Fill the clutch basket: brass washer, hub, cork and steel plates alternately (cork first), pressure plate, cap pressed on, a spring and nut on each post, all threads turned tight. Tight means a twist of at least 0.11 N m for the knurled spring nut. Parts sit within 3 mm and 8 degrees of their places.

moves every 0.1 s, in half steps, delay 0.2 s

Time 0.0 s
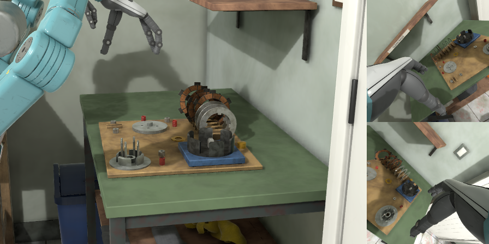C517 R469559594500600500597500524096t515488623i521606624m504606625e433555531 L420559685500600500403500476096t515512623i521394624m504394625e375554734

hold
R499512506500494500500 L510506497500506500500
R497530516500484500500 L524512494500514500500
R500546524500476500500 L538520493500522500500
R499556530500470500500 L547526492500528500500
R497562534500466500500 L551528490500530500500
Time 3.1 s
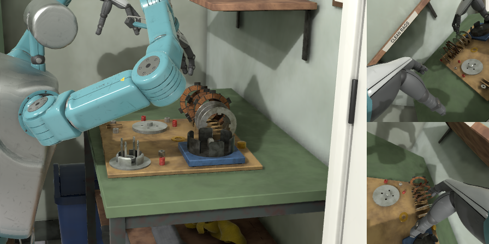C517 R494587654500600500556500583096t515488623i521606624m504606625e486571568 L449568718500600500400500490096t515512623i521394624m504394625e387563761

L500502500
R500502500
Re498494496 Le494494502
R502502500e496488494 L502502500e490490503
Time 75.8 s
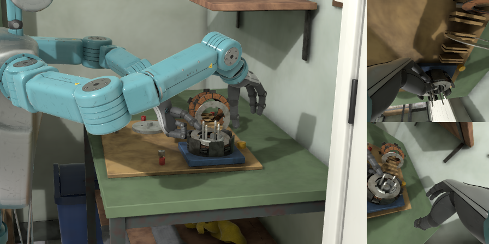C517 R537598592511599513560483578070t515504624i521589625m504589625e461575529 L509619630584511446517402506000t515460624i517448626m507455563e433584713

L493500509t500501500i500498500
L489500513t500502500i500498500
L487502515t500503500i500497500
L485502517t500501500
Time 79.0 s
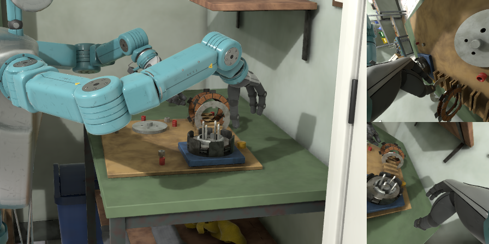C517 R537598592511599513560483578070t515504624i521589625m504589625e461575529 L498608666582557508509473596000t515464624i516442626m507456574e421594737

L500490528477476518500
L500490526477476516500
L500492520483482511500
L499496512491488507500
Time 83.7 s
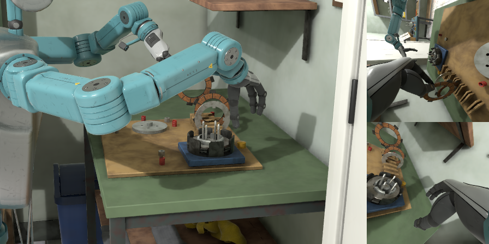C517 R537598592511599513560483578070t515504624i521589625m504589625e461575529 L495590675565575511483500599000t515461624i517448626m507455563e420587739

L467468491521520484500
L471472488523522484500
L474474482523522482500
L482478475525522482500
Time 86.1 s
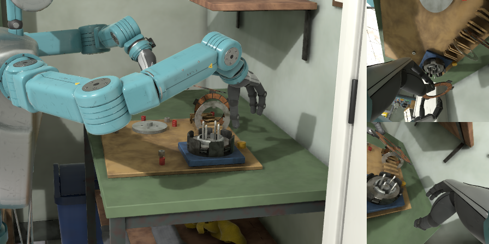C517 R537598592511599513560483578070t515504624i521589625m504589625e461575529 L501591638594511467523409534000t515461624i517448626m507455563e430575722

L519532482525522482500e505494486
L519534484523522482500e503490490
L515536487523524484500
L511536491523522484500
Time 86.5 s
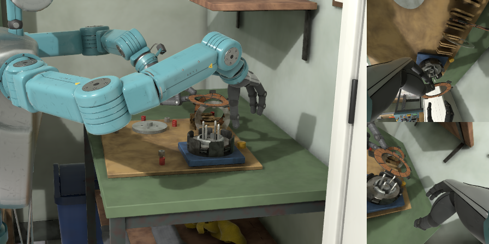C517 R537598592511599513560483578070t515504624i521589625m504589625e461575529 L505598634588505453513402514000t515461624i517448626m507455563e431576719

L508528495517516487500
L504520500509510493500
L500510500506504498500
L500502500
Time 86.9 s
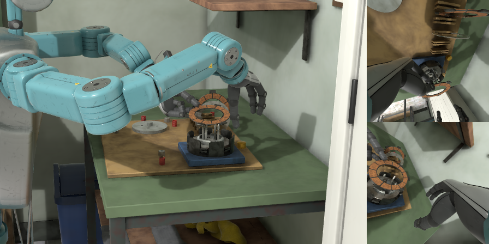C517 R537598592511599513560483578070t515504624i521589625m504589625e461575529 L507605631581504441504400499000t515461624i517448626m507455563e432576717

hold
hold
hold
hold
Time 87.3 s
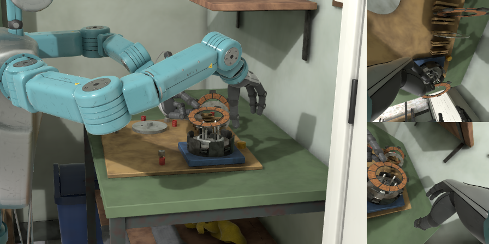C517 R537598592511599513560483578070t515504624i521589625m504589625e461575529 L507605631580504441503400497000t515461624i517448626m507455563e432576717

hold
hold
L500504500492494503500
L500508498487488507500
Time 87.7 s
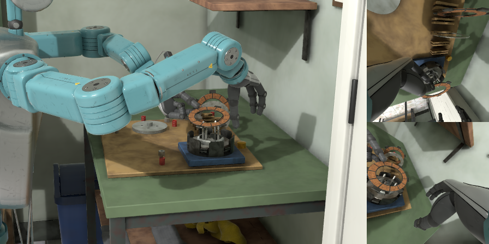C517 R537598592511599513560483578070t515504624i521589625m504589625e461575529 L507605631580504441503400497000t515461624i517448626m507455563e432576717

L498512498485484511500
L498516498485484513500
L500526498491488509500
L500534500496494504500
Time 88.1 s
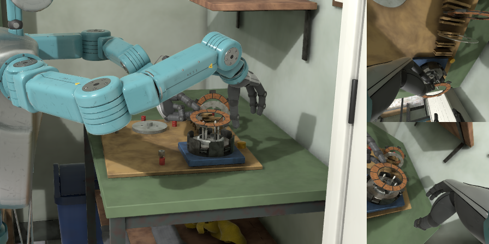C517 R537598592511599513560483578070t515504624i521589625m504589625e461575529 L507607631585505448509401506000t515461624i517448626m507455563e432579717

L500536500500498502500
L500532500502500502500
L500526500504500504500
L500520500t504488496
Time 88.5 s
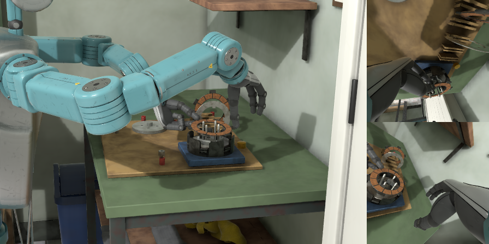C517 R537598592511599513560483578070t515504624i521589625m504589625e461575529 L507614631587507451513401509000t515461624i517448626m507455563e432583716

L500516500502500502500
L500512500502500502500
hold
L500502500
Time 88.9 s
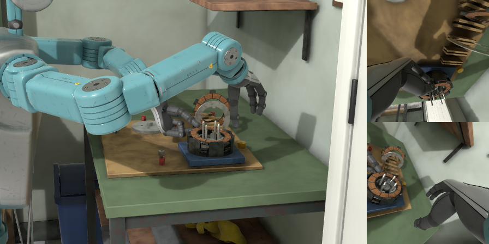C517 R537598592511599513560483578070t515504624i521589625m504589625e461575529 L507619631587509452514401507000t516461624i517448626m507455563e433585715

hold
hold
L500498500t502491497i501508497
Lt501497499i501503499
L498496500t500501500i500499500
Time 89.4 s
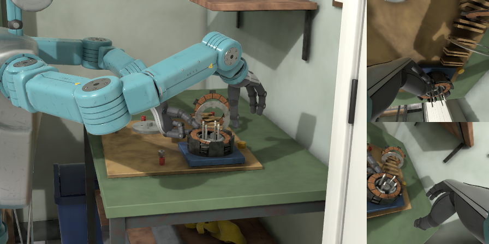C517 R537598592511599513560483578070t515504624i521589625m504589625e461575529 L507619631587510452515401507000t516461624i517448626m507455563e433585714

L496496504t500501500i500499500
L493498509t500502500i499498500
L489502513t501502500i500498500
L487502515t501503500i500498500
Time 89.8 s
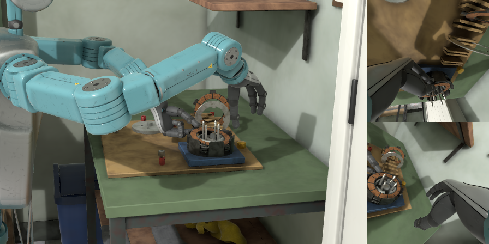C517 R537598592511599513560483578070t515504624i521589625m504589625e461575529 L507619632587510452515401507000t515463624i517446626m507455563e433584715

L485502517t500501500
L487500517t500499500
L489498513i499497500m500501503
L491496509494496504500t499499500m500502504
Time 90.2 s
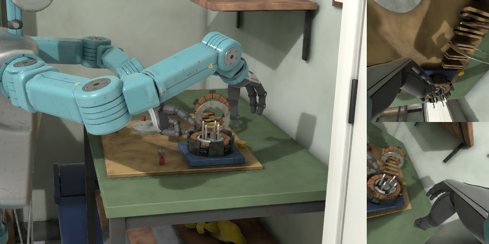C517 R537598592511599513560483578070t515504624i521589625m504589625e461575529 L504619635587510452515401507001t516465624i517444626m507455563e431585719

L493494507489490507500t499500500m500501508
L493494507483482511500
L493492509479478516500
L495492510477476518500m499500502
